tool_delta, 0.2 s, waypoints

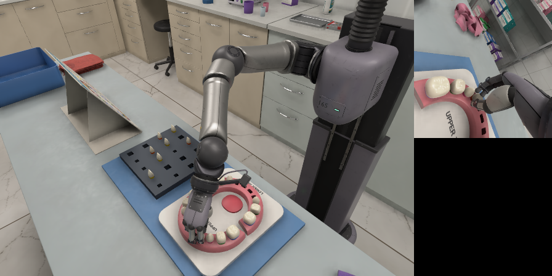R -44 582 346, -5 100 -2, -38 -4 -92, 13, tips 13 25 105, 21 50 105, 5 51 106, -9 36 47. Base. Camera 645, -3 64 77, 100 5 0

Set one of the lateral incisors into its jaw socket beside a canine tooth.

R479485481500500504513t500495499i500508500m500508500r500499504 B500500500
